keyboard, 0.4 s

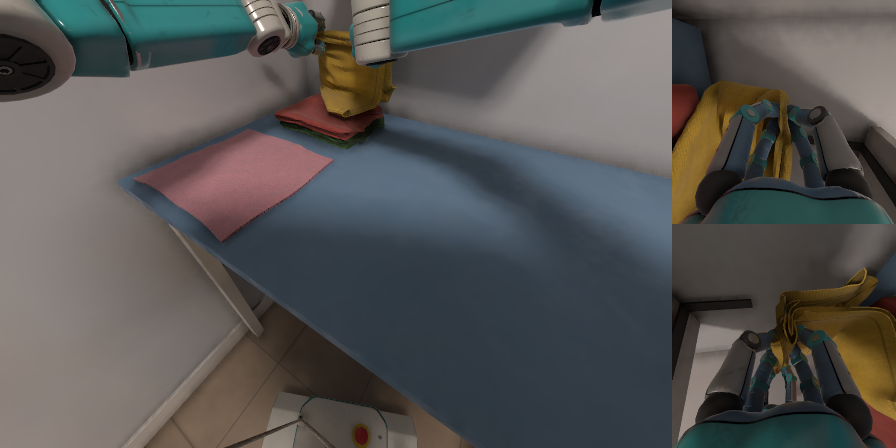R 71 69 574, 8 19 98, -72 69 -8, 7, tips 0 -10 124, 11 0 124, 0 10 124, -11 0 125. L -45 69 656, 36 18 91, -62 -69 38, 8, tips 0 10 124, 13 0 124, 0 -12 124, -10 0 124. Base. Head 9 46. Camera 1032, 0 72 70, 100 0 0

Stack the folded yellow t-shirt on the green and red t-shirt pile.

R> a13 f9 s20 k4 e1 x7 L> a13 f9 s21 k3 e1 j2 x7
